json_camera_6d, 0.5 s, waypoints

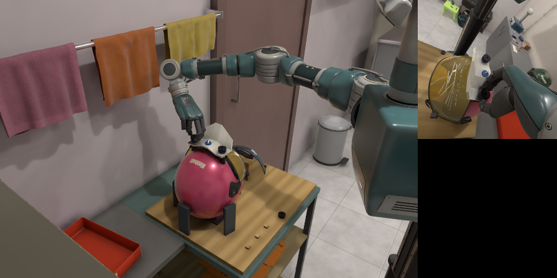R -51 -15 1138, 0 87 50, 56 42 -72, 29, tips 14 26 124, 24 68 125, 7 71 125, -10 43 56, -22 42 51. Base. Camera 1639, 0 -87 -50
{"arm": {"position": [-0.051, -0.015, 1.138], "rotation": [0.829, -0.277, 0.486, 0.559, 0.418, -0.716], "gripper": 0.029, "thumb": [0.014, 0.026, 0.124], "index": [0.024, 0.068, 0.125], "middle": [0.007, 0.071, 0.125], "ring": [-0.010, 0.043, 0.056], "little": [-0.022, 0.042, 0.051]}, "base": [0.000, 0.000, 0.000]}

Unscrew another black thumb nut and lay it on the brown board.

{"arm": {"position": [-0.048, -0.014, 1.135], "rotation": [0.877, 0.242, -0.416, -0.481, 0.432, -0.763], "gripper": 0.029, "thumb": [0.014, 0.025, 0.124], "index": [0.024, 0.067, 0.125], "middle": [0.007, 0.071, 0.125], "ring": [-0.010, 0.043, 0.056], "little": [-0.021, 0.041, 0.051]}, "base": [0.000, 0.000, 0.000]}
